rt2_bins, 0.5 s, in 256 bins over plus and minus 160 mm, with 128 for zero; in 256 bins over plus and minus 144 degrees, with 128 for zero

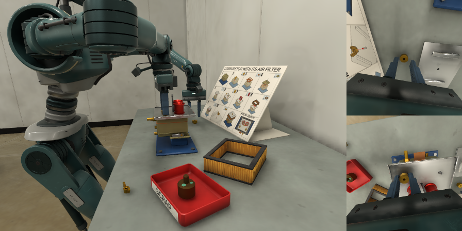R 359 -161 142, 0 -1 -100, -10 99 -1, 24. L 508 115 48, 0 -1 -100, -99 12 0, 31. Base. Camera 342 -826 295, 6 97 -25, 100 -8 -5

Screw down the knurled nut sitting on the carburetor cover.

0 128 128 128 128 128 108 224 128 128 128 128 128 128 182 128 128 128
